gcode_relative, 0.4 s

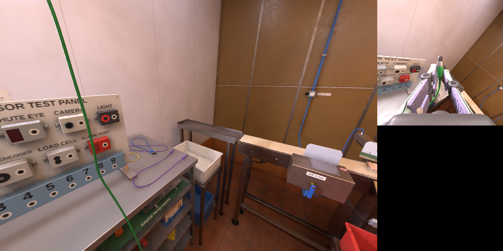R 520 76 1498, 94 -28 -18, -16 -85 50, 13. Base. Head -22 19. Camera 242 -35 1354, 87 -36 -33, -38 -92 0

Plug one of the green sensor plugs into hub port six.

G91 G1 X9.2 Y9.3 Z-105.2 A3.9 B23.7 C-1.3 S0.3
